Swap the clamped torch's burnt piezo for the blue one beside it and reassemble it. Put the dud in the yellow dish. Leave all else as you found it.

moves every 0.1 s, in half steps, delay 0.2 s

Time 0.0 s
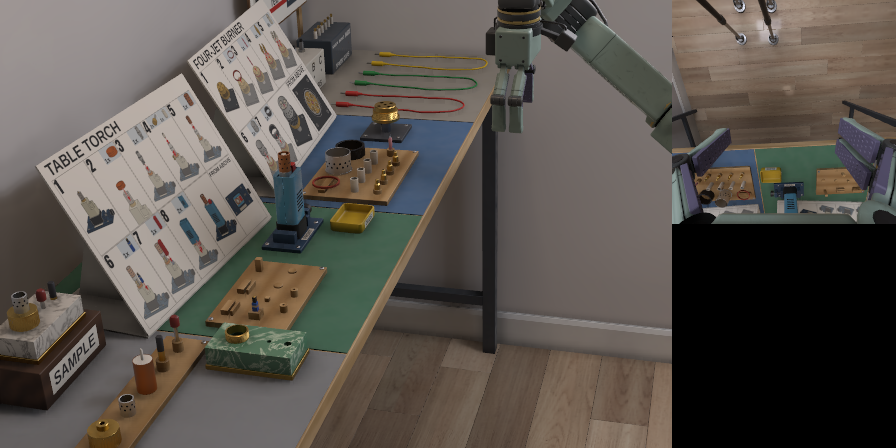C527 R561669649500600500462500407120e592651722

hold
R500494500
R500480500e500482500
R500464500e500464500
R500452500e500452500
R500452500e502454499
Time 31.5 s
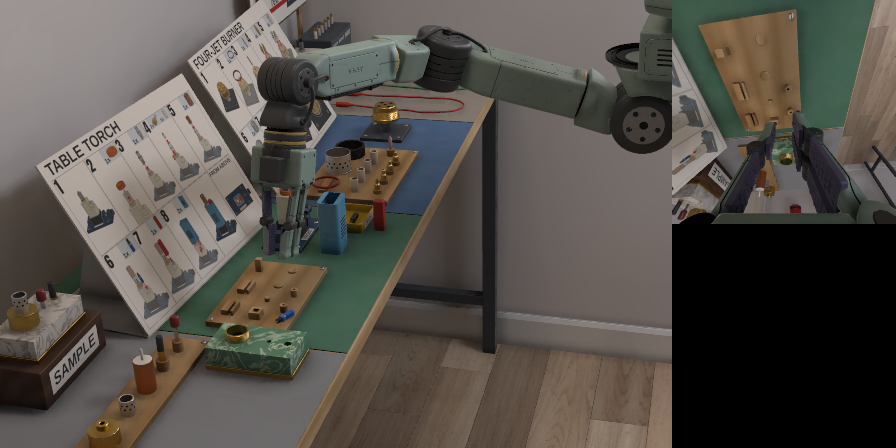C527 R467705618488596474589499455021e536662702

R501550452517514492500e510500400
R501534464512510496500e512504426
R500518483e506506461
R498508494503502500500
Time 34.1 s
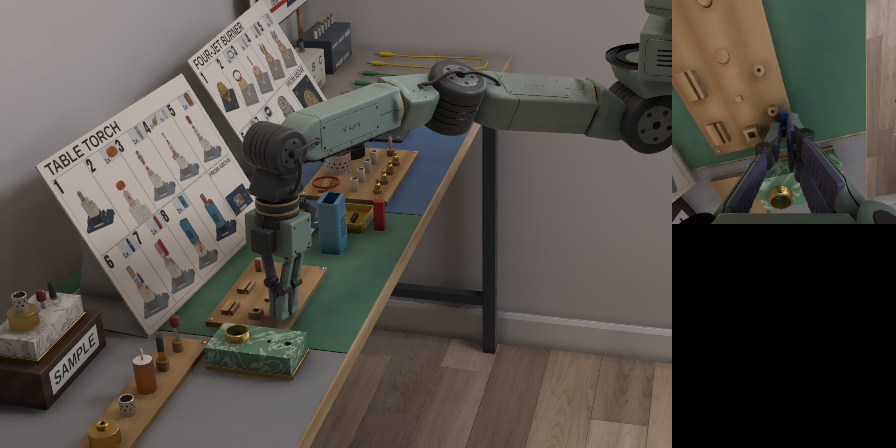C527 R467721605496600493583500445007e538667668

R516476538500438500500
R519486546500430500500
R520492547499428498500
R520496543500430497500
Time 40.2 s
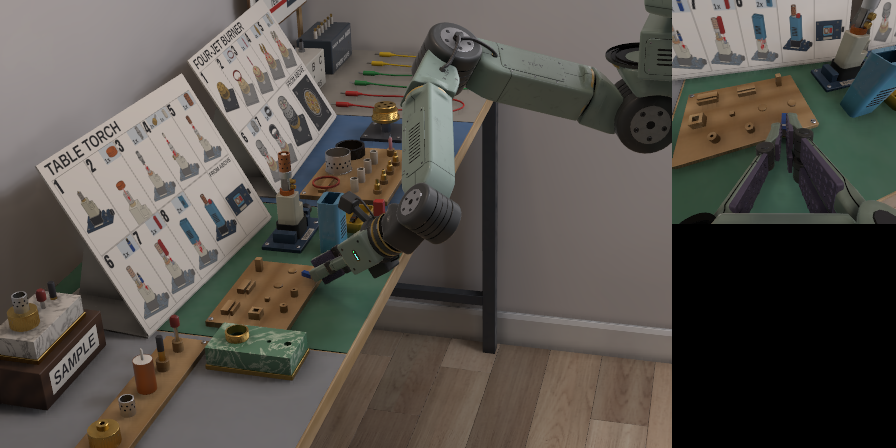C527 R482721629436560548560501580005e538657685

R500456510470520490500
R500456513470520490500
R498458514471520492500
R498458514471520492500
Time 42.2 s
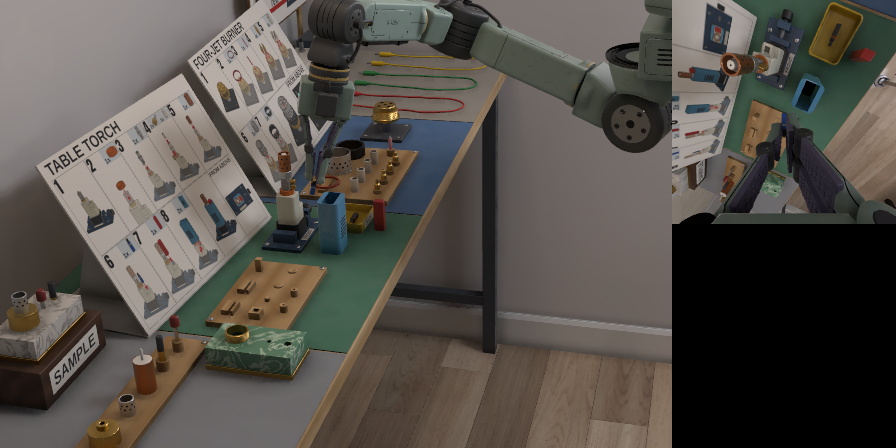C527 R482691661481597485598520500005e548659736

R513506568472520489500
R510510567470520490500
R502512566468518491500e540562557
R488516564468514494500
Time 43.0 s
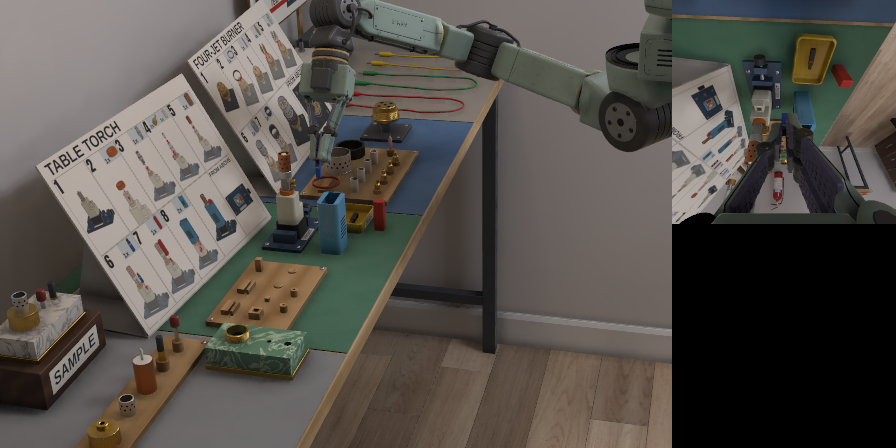C527 R481695688483584448595501470005e563681761

R478516481
R492508486
R498504494
hold
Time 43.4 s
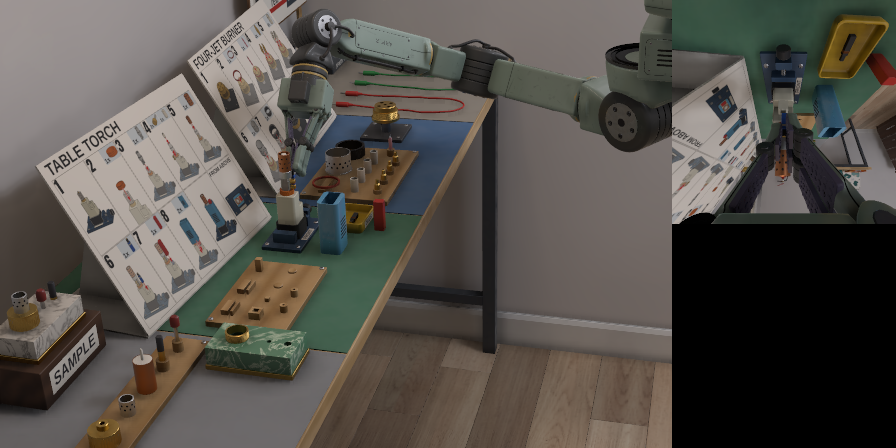C527 R472701687480576438595500469005e561689759

R500500500
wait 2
R498504501
R497508500
R498508501
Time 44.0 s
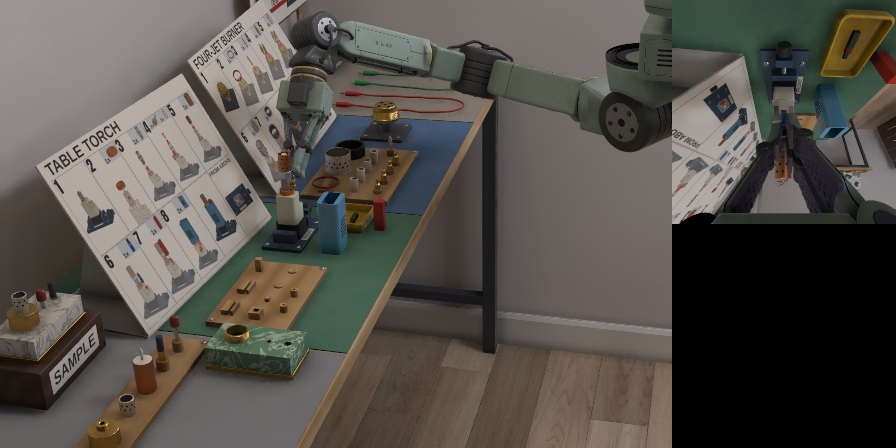C527 R472701686479576438595500469005e560689759

hold
R501502502
R501504502
R500506500503500498500
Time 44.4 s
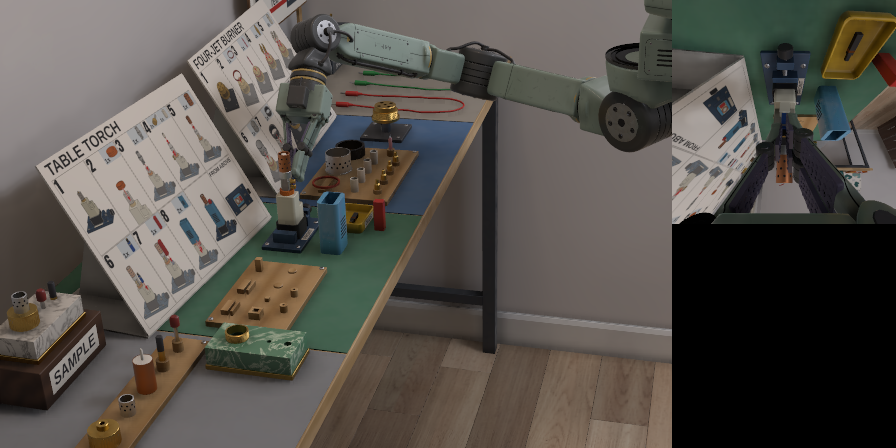C527 R471702687479576438595500469005e560689759

R499506498506500498500
R499508496510500497500
R499510496510500497500
R498510497508500497500
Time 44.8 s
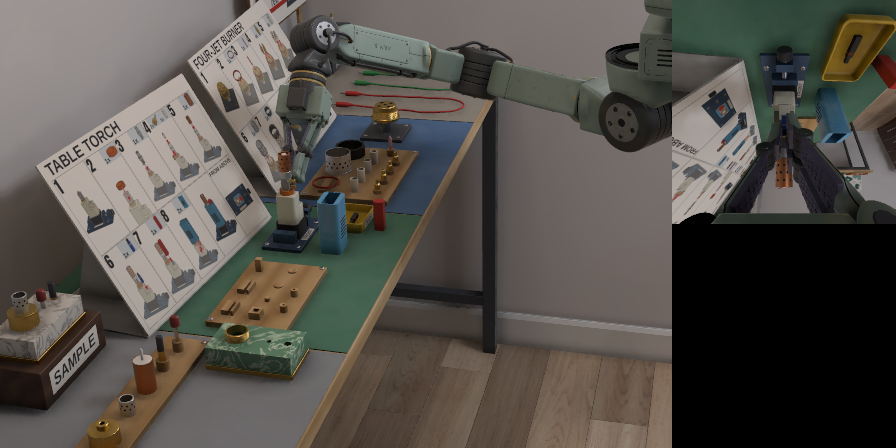C527 R471703687480577440595500469005e560689759

R499510498
R500508500
hold
hold
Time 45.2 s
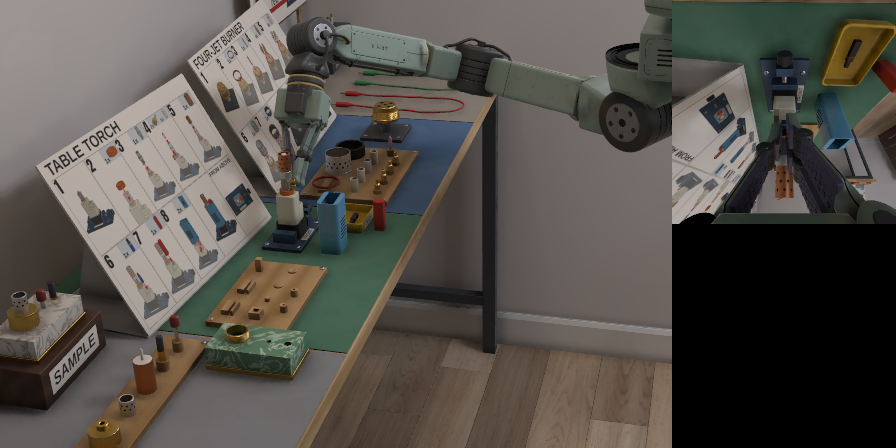C527 R471706686482581444595500469005e559687757

R500500500500500500510
hold
hold
hold
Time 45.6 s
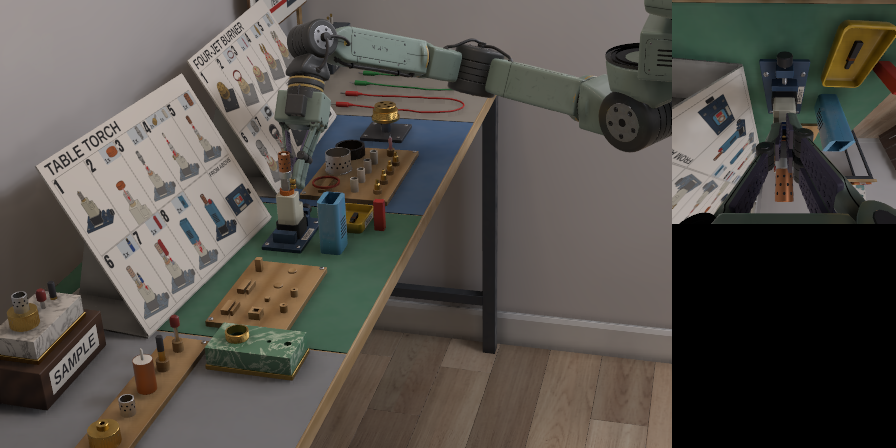C527 R471706686481581444595500469007e559687757

hold
hold
R504492512502500499500
R510482523504500499500
R522478529512500496500
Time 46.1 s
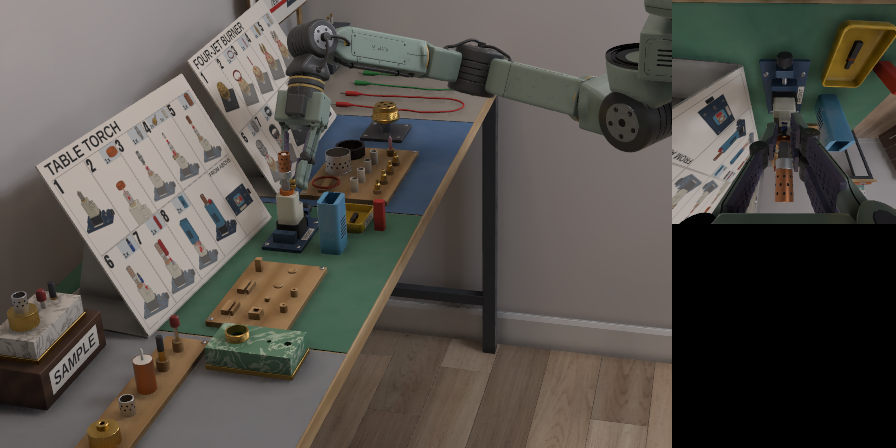C527 R471706686482581444595500469016e559687758

R536482528522500493516
R563488521528500491500e521460514
R588492511530500490500
R602498499530498490500
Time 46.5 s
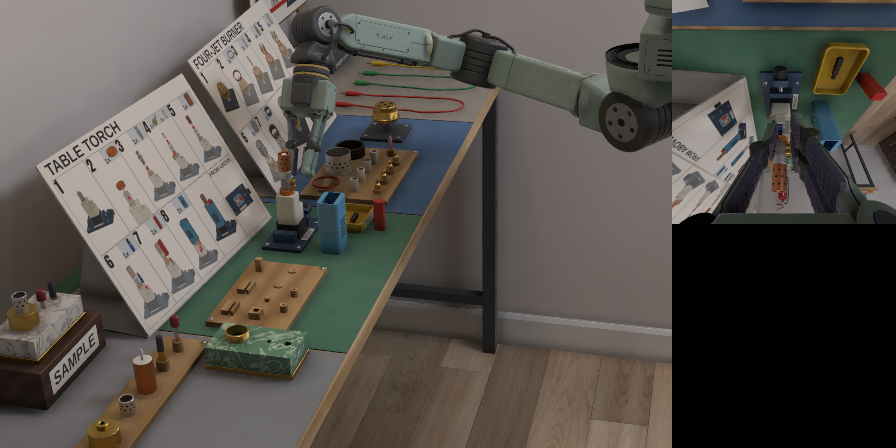C527 R477702692484587454595500468019e562680760

R604506492529498488500
R601518485527500490500
R590530480524500489500e515478506
R566538478517500492500
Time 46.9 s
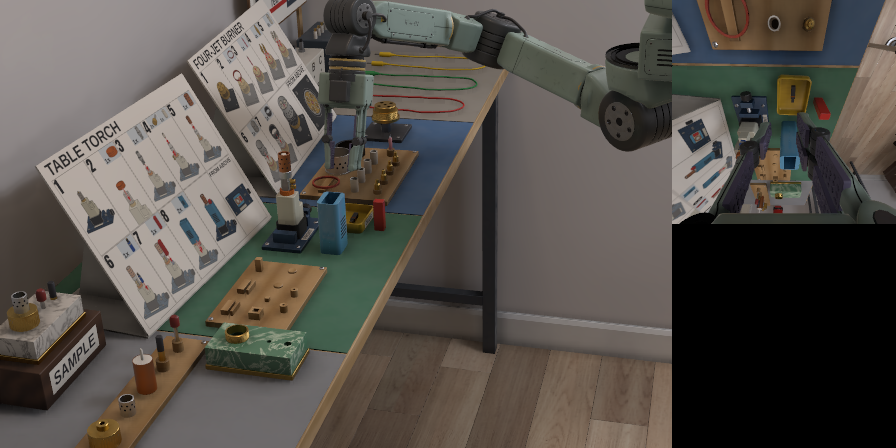C527 R495702692490595471595501469032e568673763

R534540482509500496500
R510526490
hold
hold
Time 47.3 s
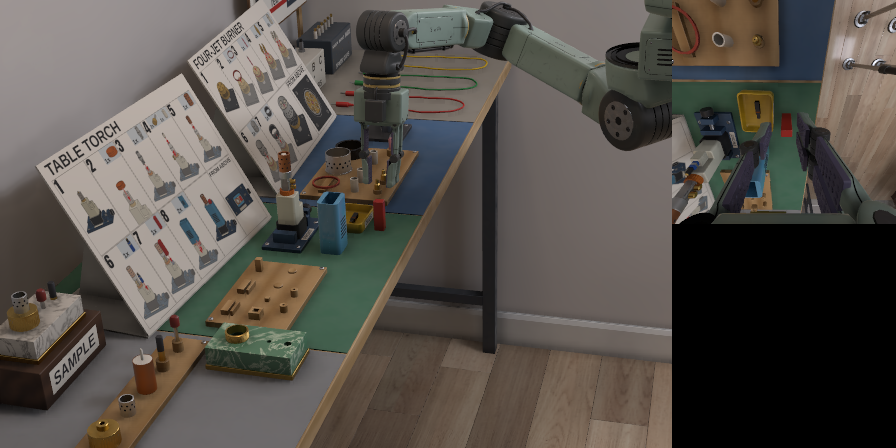C527 R509709688493598483595501468032e570671764

hold
R498522491
R496540485
R496542485500498497500
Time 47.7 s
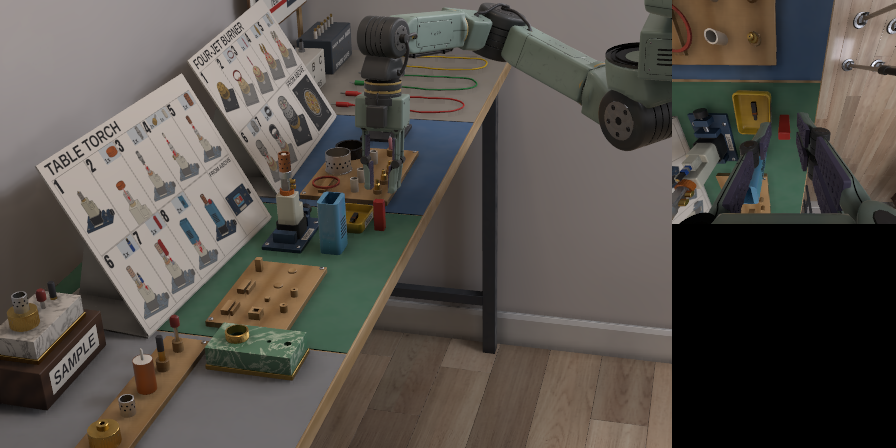C527 R509710687494598483595500469032e570671764

R497530490500498497468
R497518492500500500500
hold
R500502500
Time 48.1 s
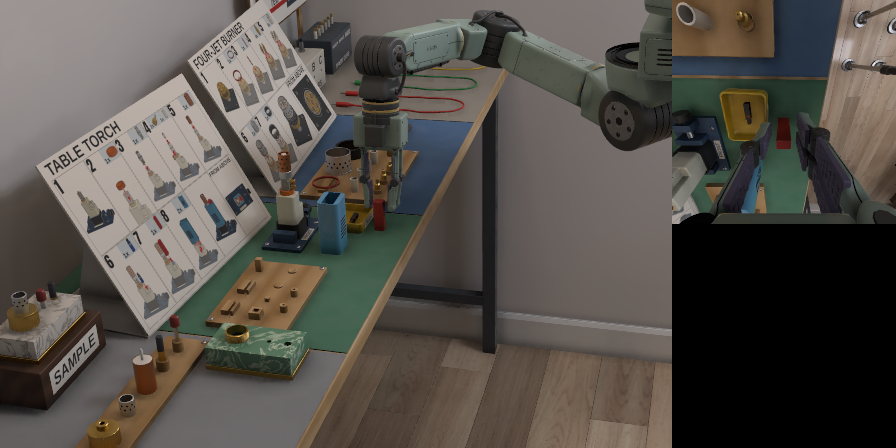C527 R508718684495599483595499469027e567674763

hold
hold
hold
hold
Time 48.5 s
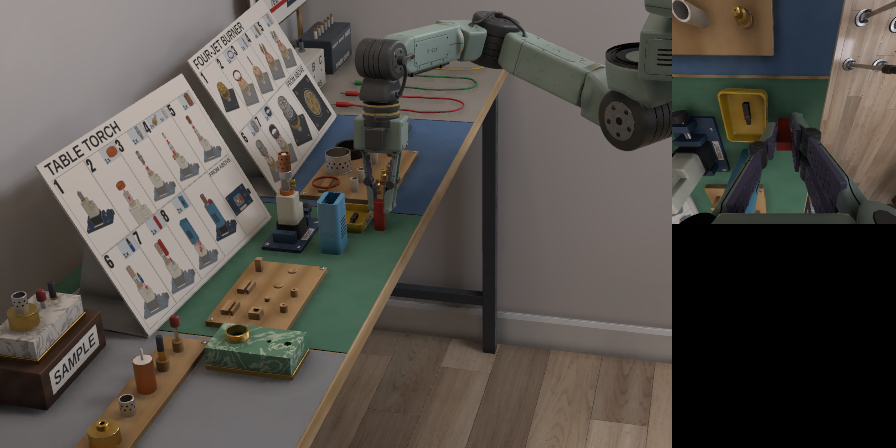C527 R508718684495598483595500469017e567674763

R500478500
R497454500
R488426501e492470486
R475410504
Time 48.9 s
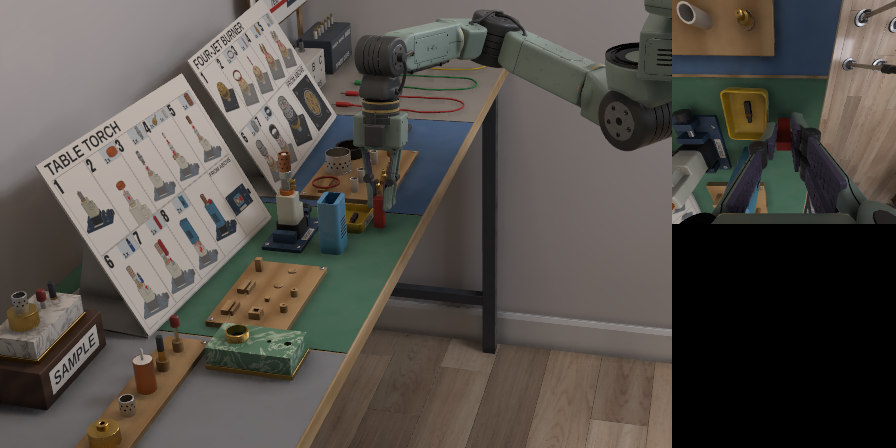C527 R508714684495599484595500469017e567672763

R455408506
R436422508
R417450509
R404472512
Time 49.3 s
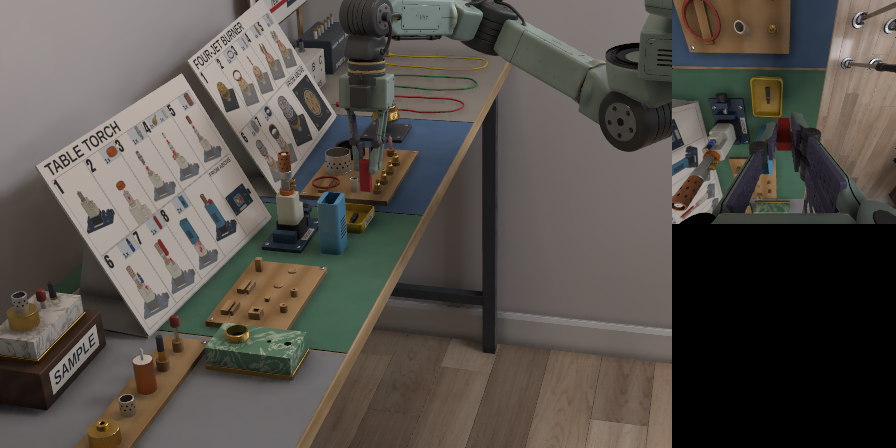C527 R499696685495598483595499469017e563664757

R397490509
R398496504
R415502493
R442508486
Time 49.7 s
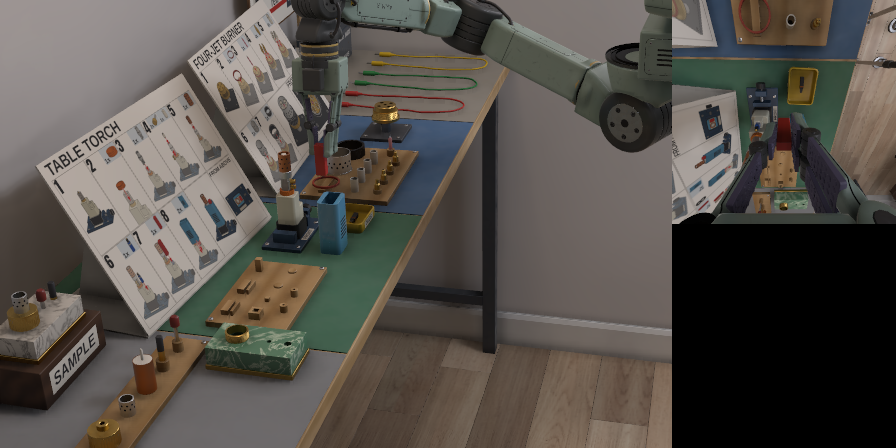C527 R479692687496598483595498469017e553661744

R470508487
R490508493
hold
hold
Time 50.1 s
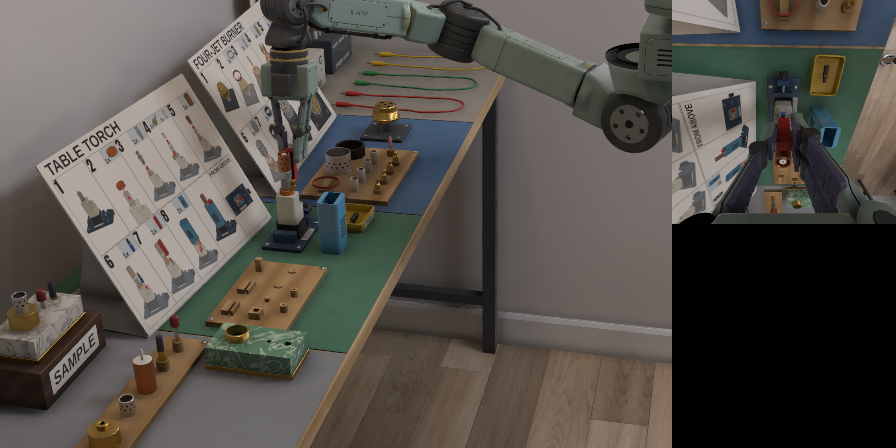C527 R471693685495599484595499469017e548661738

hold
R499504498
R499506498
R499510498
R500510500
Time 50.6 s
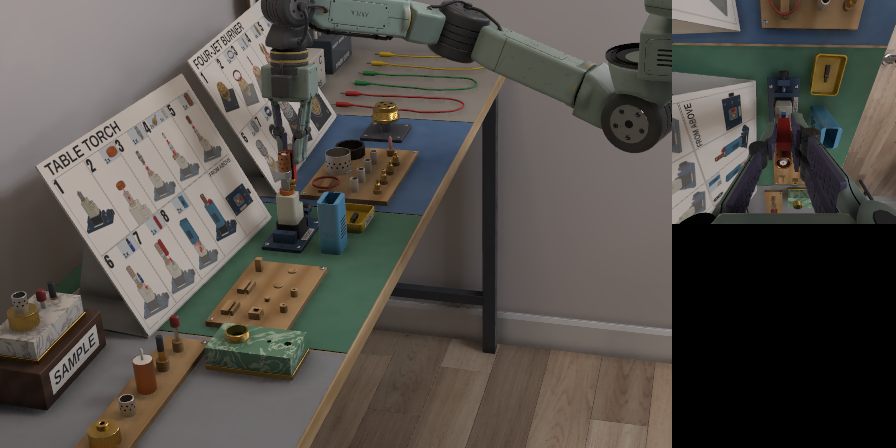C527 R471693685495599484595500469017e548662738

R498512501
R498512501
R500512500
R500512500
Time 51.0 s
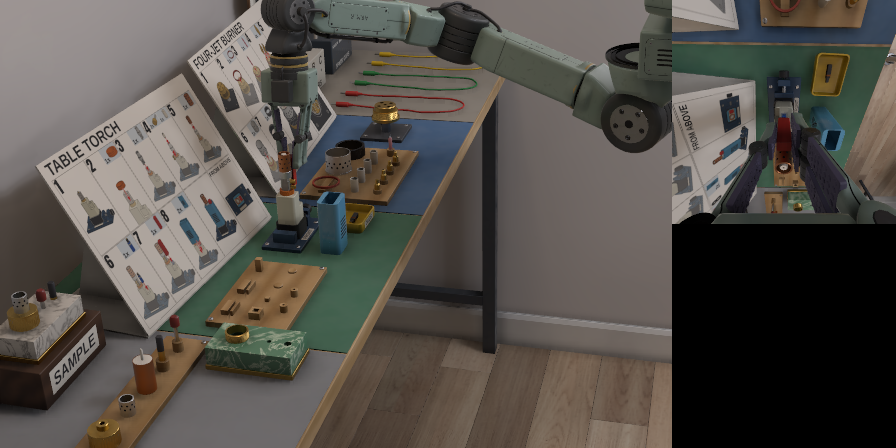C527 R471696685495598483595500469017e548663738

R500512500e498514504
R500510500
R500506500
hold
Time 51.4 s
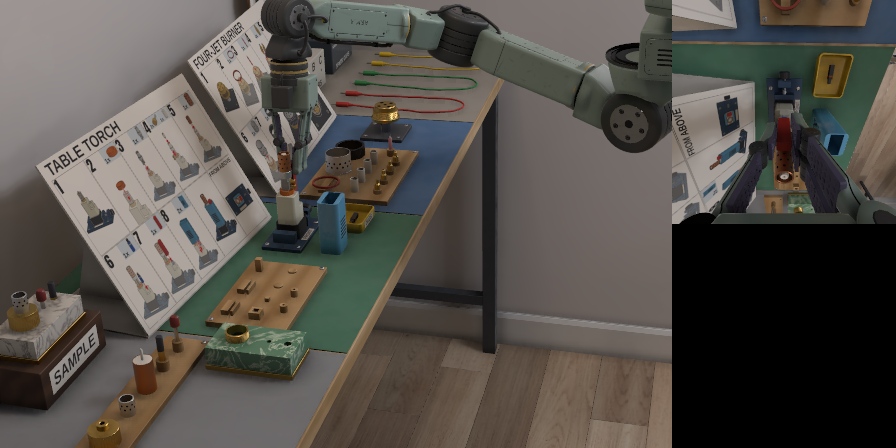C527 R471698685495599484595500469017e548664739

hold
R500500500500500500515
hold
hold
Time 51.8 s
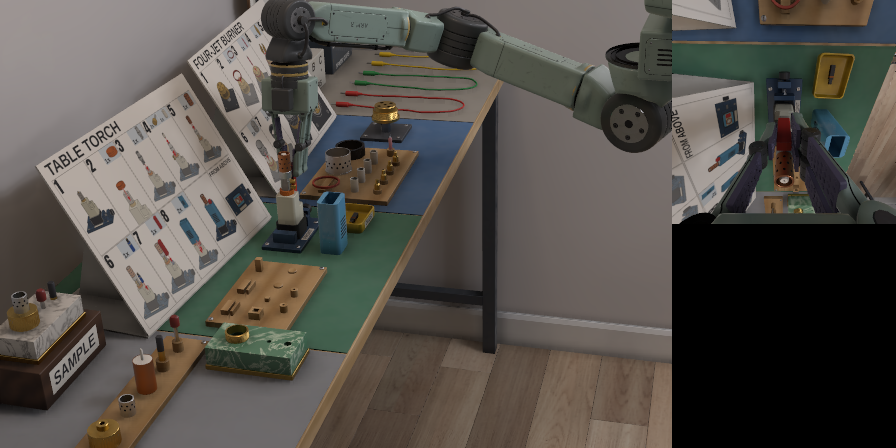C527 R471699685495599484595500469017e548665739

hold
hold
hold
hold
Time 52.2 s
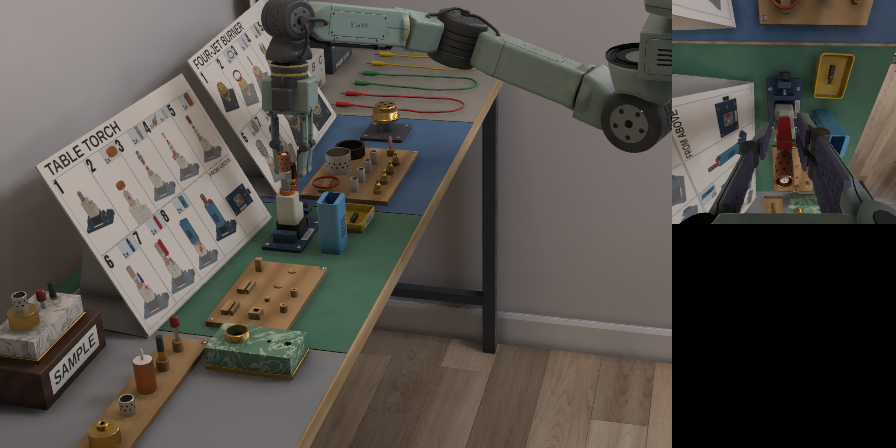C527 R471699685495599484595500469032e548665739

hold
R505492514
R513484528504500499500
R533480530509500498500
R554480519512500496520
R569490489514500495500
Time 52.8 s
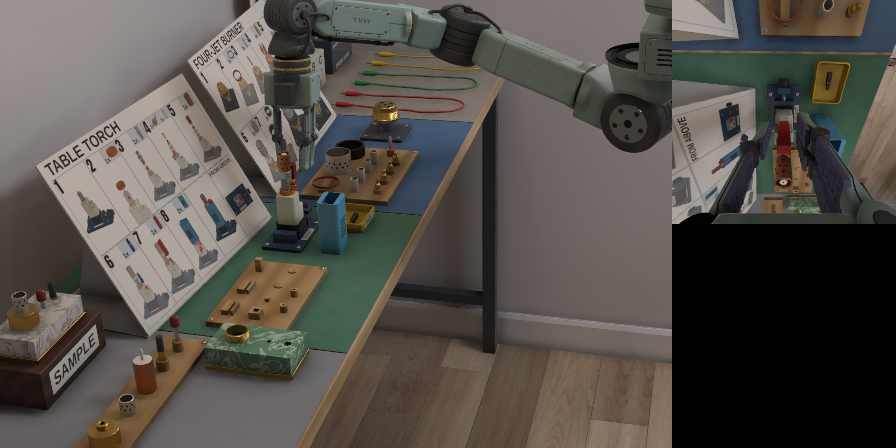C527 R473697689495599486595500469032e549664741

R572502453514500495500
R551516422512500496500
R525524404509500496500
R504522415506500495500
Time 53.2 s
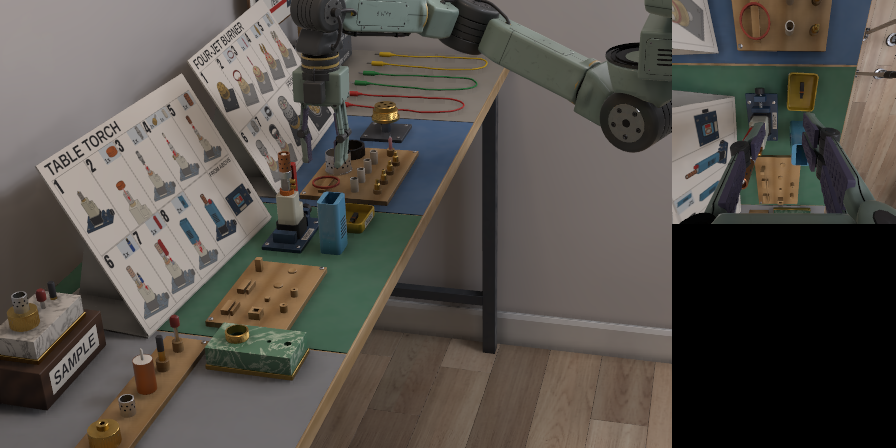C527 R486696684498600495595501469051e554660744

R496516438505500496500
R495508466
hold
R500500500
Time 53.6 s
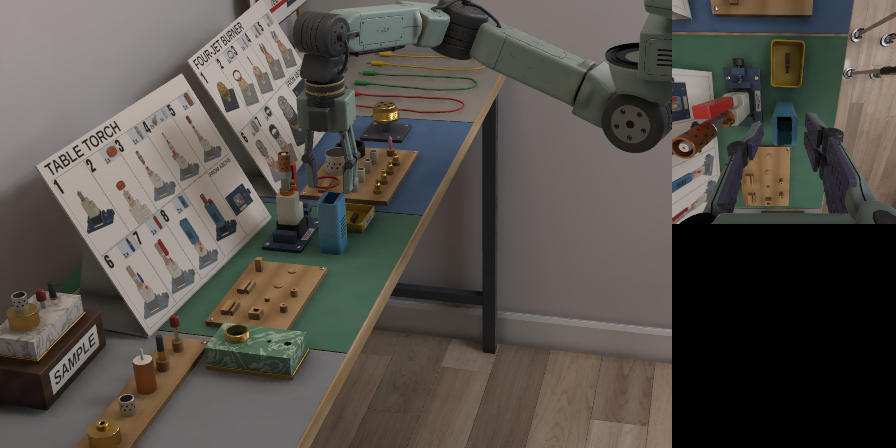C527 R487700668500600500595500469052e547658734

hold
R500504500
R499520498
R500538497
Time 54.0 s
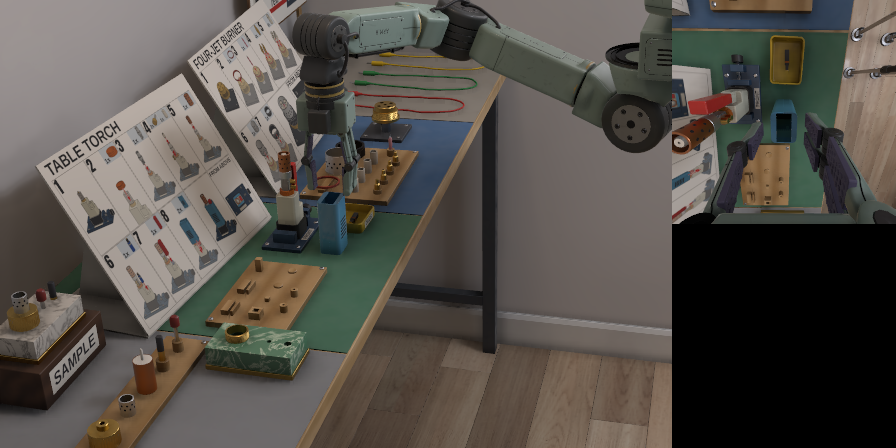C527 R487700667500600500595500469052e547659733

R499550496e492530506
R498550497
R498540497
R499524498500500500482
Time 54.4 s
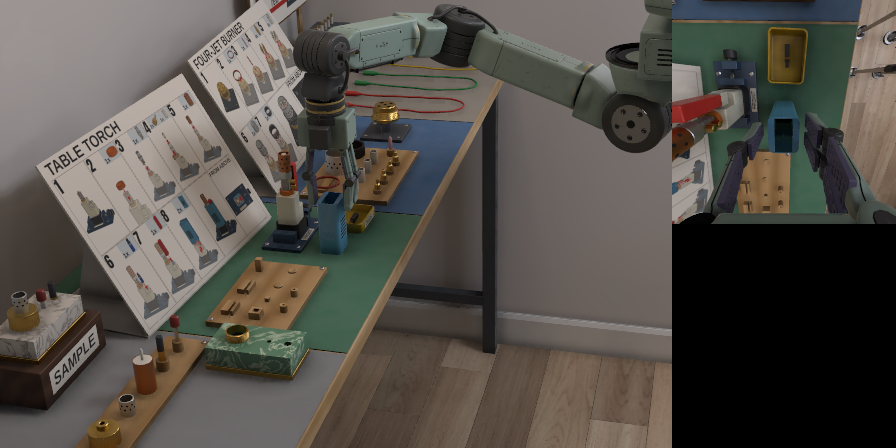C527 R487708667500600500595500469052e546662734

R500512497
hold
R500502500
hold
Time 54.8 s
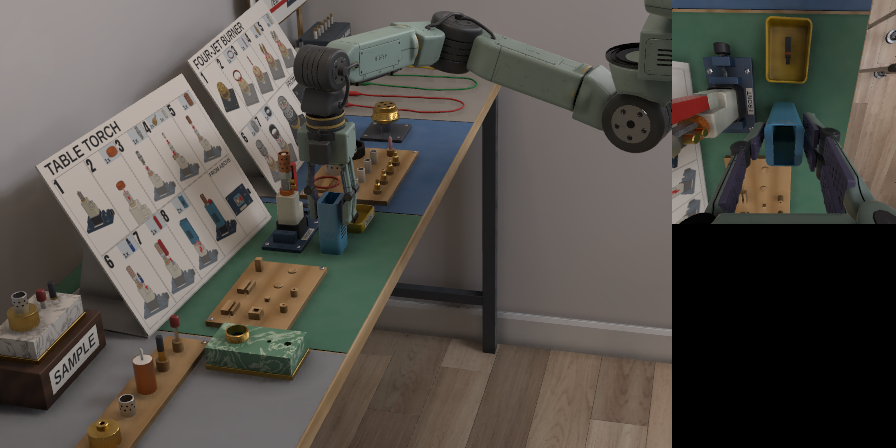C527 R487713666500600500595500469043e545665734

hold
R500480500
R500454500
R500422500
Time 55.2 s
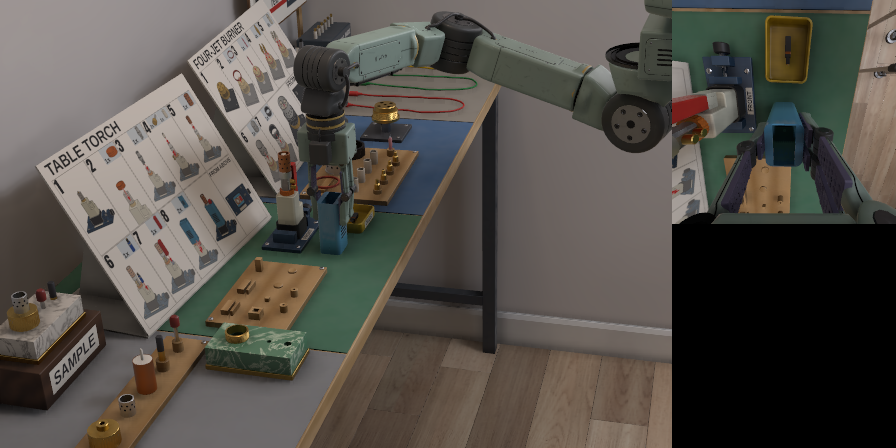C527 R487712666500600500595499469037e545665734

R498402501
R494394502
R492392503
R490396507
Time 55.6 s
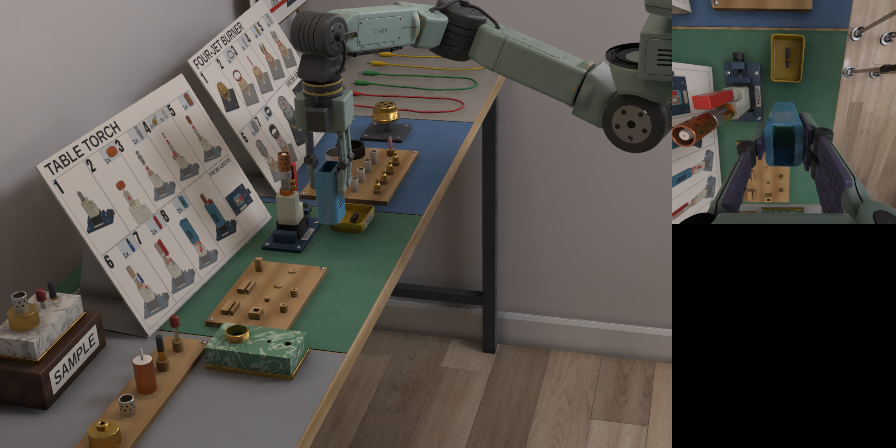C527 R487696667500600499595500469037e546658732

R487394510
R475400516
R464414525
R443450540501500502500
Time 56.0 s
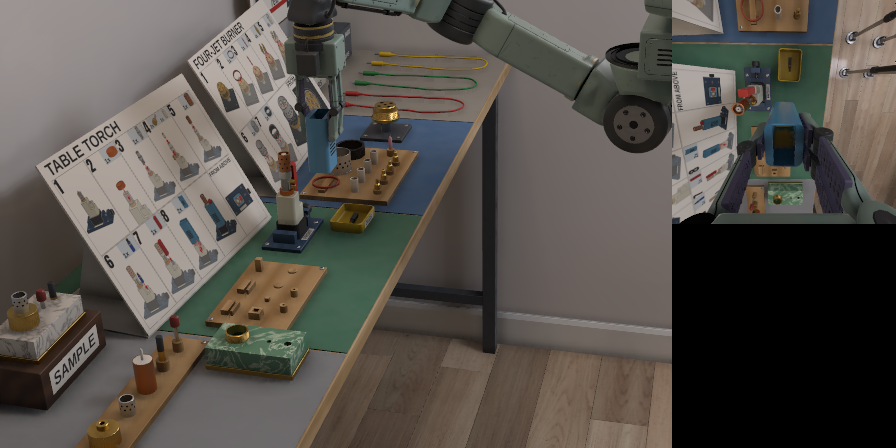C527 R483671669500600499595499469037e548646721

R430492550
R440534543
R460556527
R481566512
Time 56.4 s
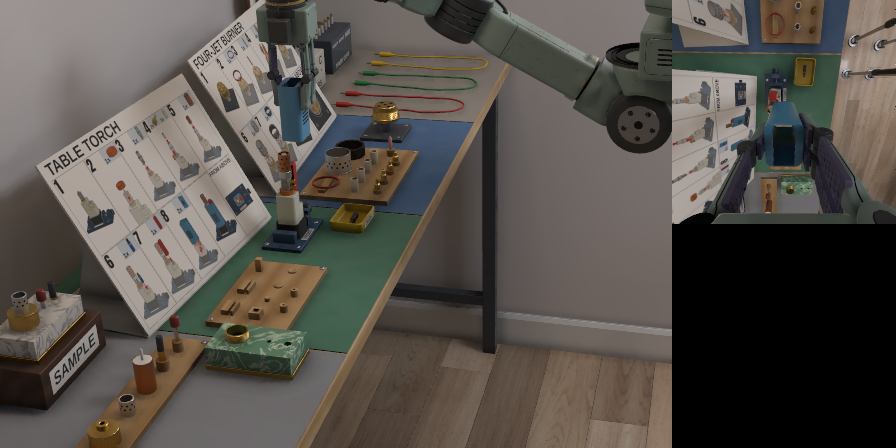C527 R472665677500600499595499469037e546644713

R494564505
R500562500
R500556500
R500554500
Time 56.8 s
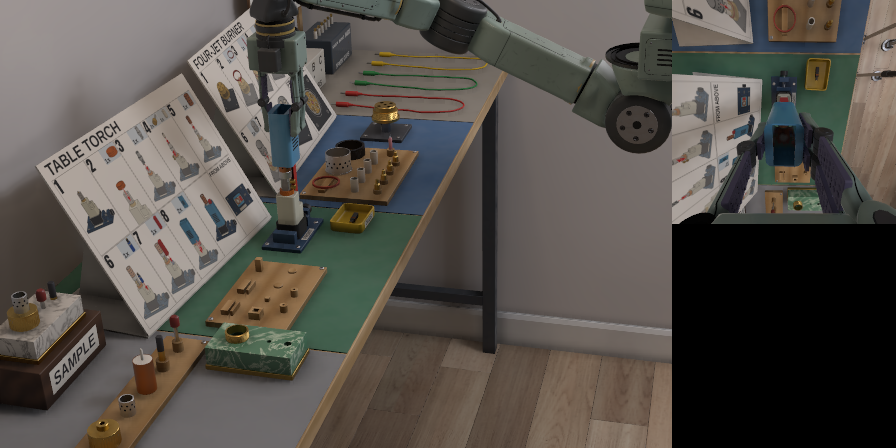C527 R469679679500600500595500469037e544650717

R498552501
R500544500
R500536500
R500524500
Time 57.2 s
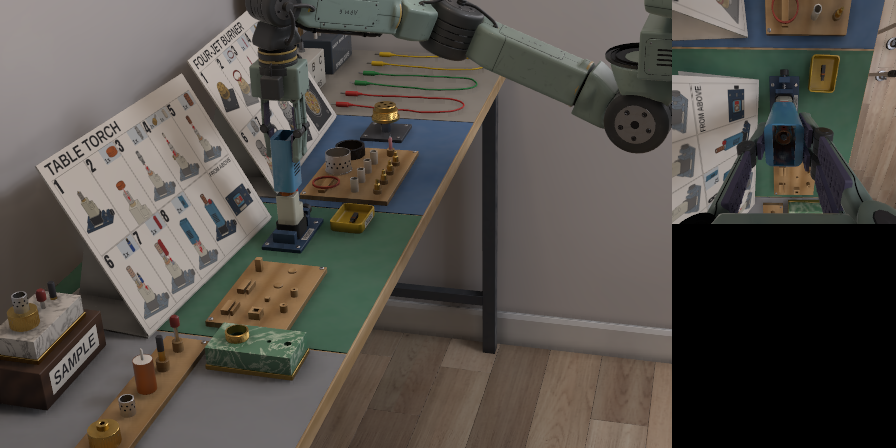C527 R469691679500600500595500469037e544656723

R500514500
R500508500
hold
R500502500
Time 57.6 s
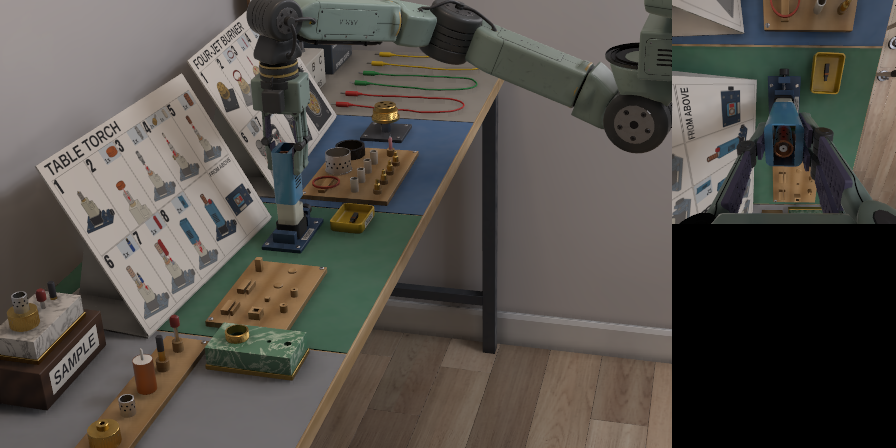C527 R469695679500600500595500469037e543657725

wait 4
R498500501
R498502501
hold
R498504501
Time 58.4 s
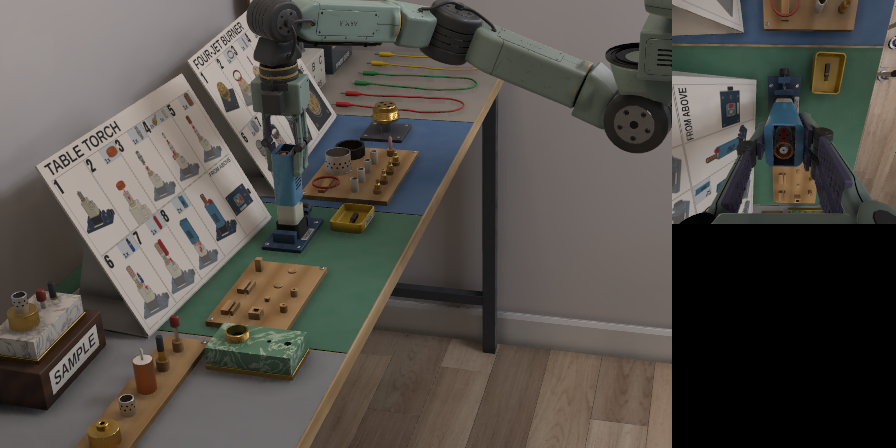C527 R469695679500600500595500469037e543658725

R500504500
R500506500
R500508500
hold
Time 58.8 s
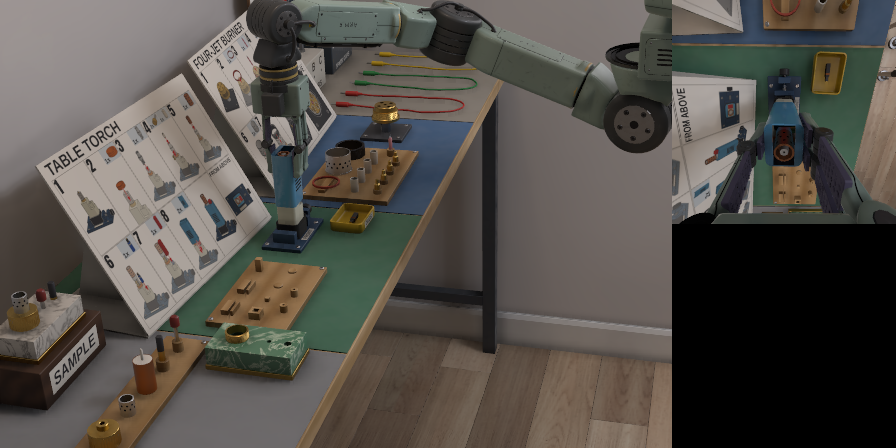C527 R469696679500600500595500469037e543658725

hold
R500500500
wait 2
R500510500
R500520500
R500526500
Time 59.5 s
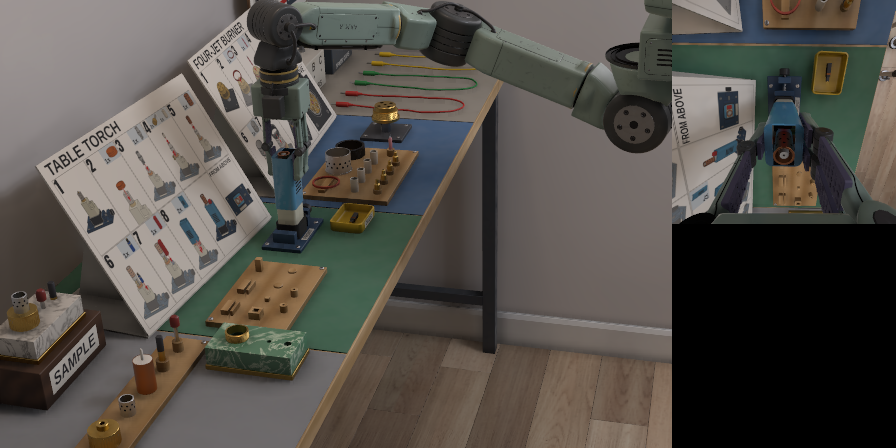C527 R469697679500600500595500469037e543658726

R500526500
R500524500
R500518500
R500512500
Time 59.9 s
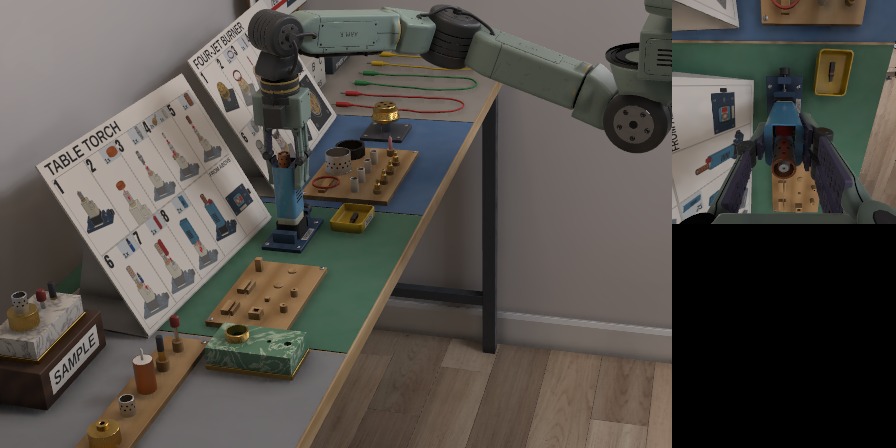C527 R469702679500600500595500469037e543661727

R500508500500500500508
hold
hold
hold
